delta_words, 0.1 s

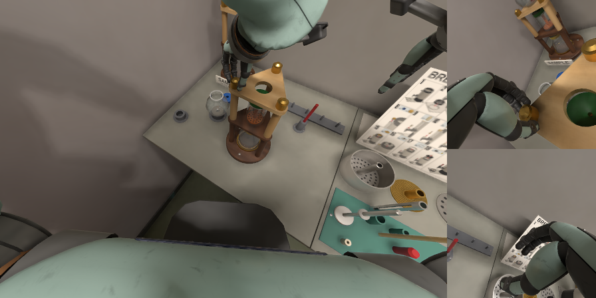R 333 211 249, 0 100 0, 80 0 60, 45, tips 12 11 104, 20 68 105, 6 68 105. L 25 242 290, 0 100 0, 45 0 -89, 22, tips 13 -21 104, 20 -56 105, 5 -55 105. Base. Head 4 55. Camera 1322, -1 90 44, 100 1 0

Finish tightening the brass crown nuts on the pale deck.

R open 1t500500500i500501500m500500500 L right 0 close 18t500493498i500504500m500504498
